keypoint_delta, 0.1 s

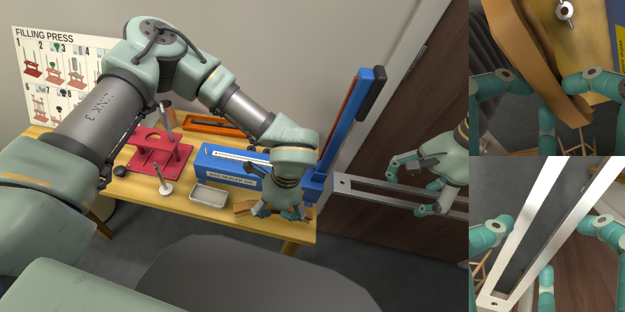R 368 408 244, 0 100 0, 25 0 97, 68, tips 0 -44 147, 36 20 146, -36 20 146. L 103 540 267, 0 100 0, 11 0 99, 29, tips 0 24 132, 18 -11 132, -19 -10 132. Base. Head 17 50. Camera 1478, 0 77 64, 100 0 0

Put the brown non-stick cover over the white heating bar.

R500499500504500515496501485t500509498i494493499m506493499 L498479503501500497501501506t500500499i500500499m500500500 B500500500 E499500
